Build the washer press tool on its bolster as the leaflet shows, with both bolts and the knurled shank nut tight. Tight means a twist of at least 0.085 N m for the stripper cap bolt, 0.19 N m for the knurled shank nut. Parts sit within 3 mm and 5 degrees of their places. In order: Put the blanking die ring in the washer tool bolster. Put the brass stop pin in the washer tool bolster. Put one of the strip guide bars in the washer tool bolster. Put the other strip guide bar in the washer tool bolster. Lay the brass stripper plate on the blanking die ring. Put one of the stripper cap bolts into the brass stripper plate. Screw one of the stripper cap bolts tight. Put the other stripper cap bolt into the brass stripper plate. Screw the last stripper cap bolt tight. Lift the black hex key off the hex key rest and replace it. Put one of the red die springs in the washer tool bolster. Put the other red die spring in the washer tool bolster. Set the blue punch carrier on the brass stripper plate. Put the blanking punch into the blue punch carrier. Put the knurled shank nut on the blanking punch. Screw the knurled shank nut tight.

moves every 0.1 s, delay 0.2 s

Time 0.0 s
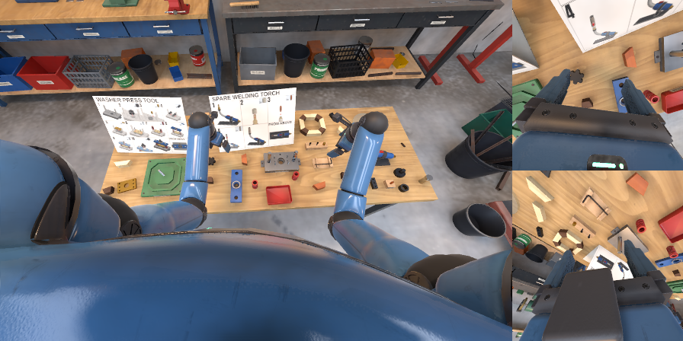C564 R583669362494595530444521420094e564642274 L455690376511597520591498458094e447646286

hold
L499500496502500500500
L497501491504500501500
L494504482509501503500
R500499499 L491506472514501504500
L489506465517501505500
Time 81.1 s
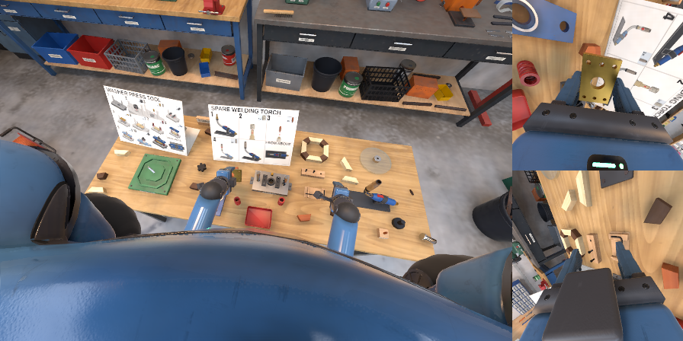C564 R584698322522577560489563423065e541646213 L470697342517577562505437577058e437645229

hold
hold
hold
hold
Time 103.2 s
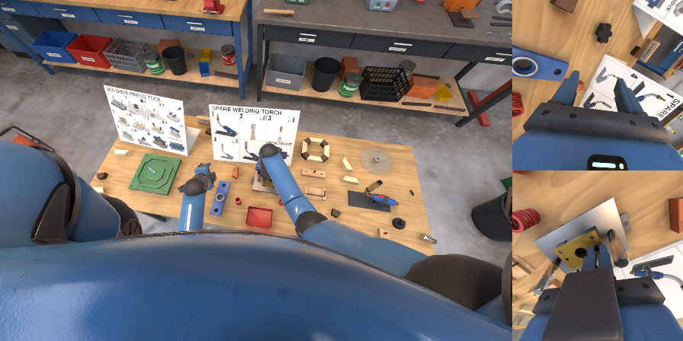C564 R511716346500600500415500553009e540642273 L445698346499577564481437575065e447646229

R501499496500558500500
R500499496500558500500
R499499496500558500500
R499499497500558500500
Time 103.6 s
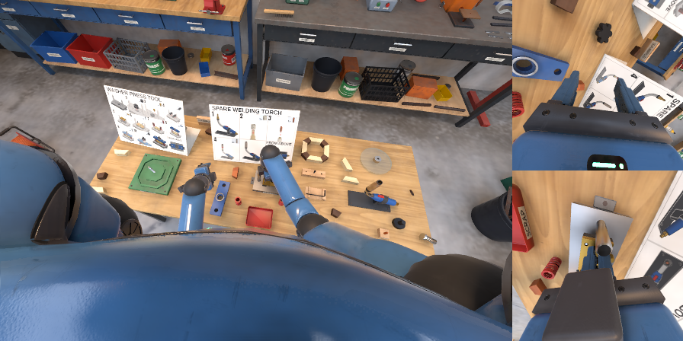C564 R512716345500600500488500599009e540643272 L445698346499577564481437575065e447646229

R498499497500558501500
R497499498500558501500
R497499499500558500500
R497499500500558500500
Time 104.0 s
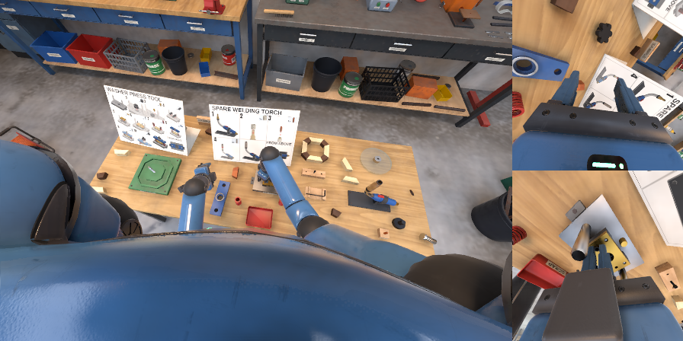C564 R512716344500600500570500571009e541644270 L445698346499577564481437575065e447646229

R497499501500558500500
R497499501500554500500
R498499501501533500500
R500499501501512500500
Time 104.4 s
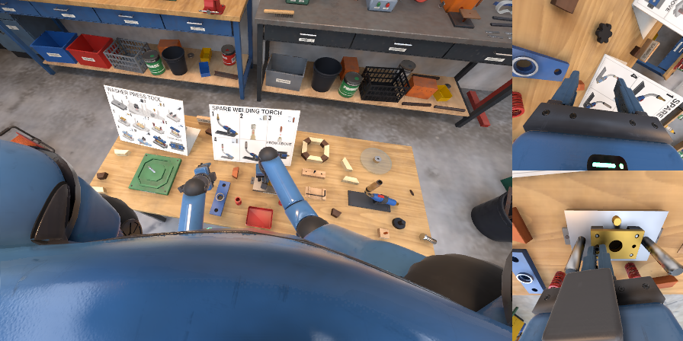C564 R510716343500600499598500480009e540643271 L445698346499577564481437575065e448646229

hold
hold
R501499501500499500514
R501499501500498500504
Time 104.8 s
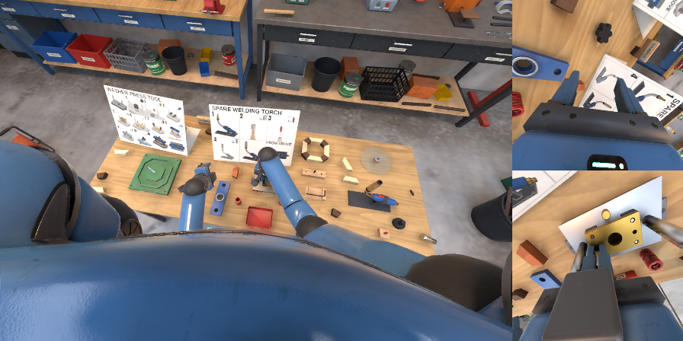C564 R509716343500600500592500461009e540643271 L445698346499577564481437575065e447646229

hold
R501499501501495500500
R502499500501475500500
R501500500500454500500
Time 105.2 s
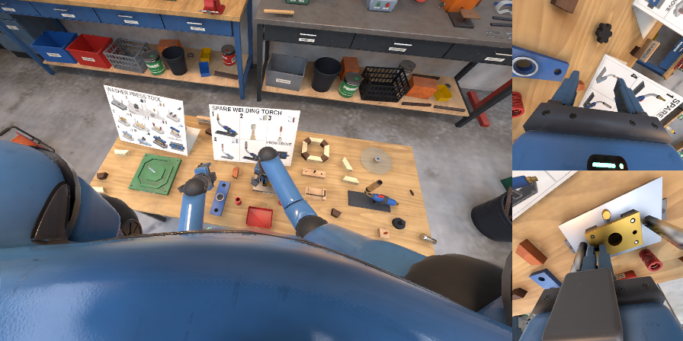C564 R510716343500600500593500463018e540644270 L445698346499577564481437575065e447646229

R503501499499444499500
R503500501500442499500
R503500502500442500500
R504500501500442500500
